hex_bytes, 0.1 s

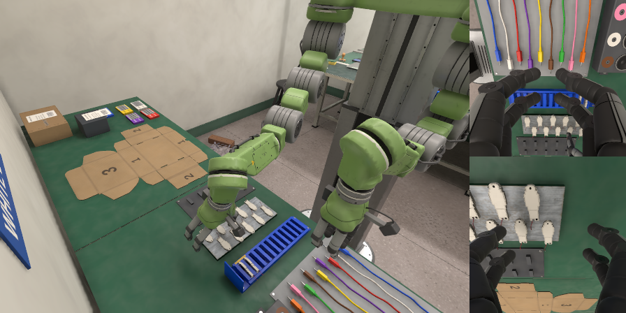R -52 574 445, -19 96 20, -72 0 -69, 101, tips 18 -59 147, 18 58 147, -18 56 147, -18 -53 146. L 224 473 338, 0 100 0, -75 0 -66, 18, tips 18 17 147, 18 -17 146, -18 -17 146, -18 17 146. Base. Camera 636, 1 59 81, 100 -2 0

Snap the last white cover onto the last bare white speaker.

7FC80980380080080043180080C8038007F0803800800800800812800800800800800800800DAC800800800800800800800800800800800800800800800
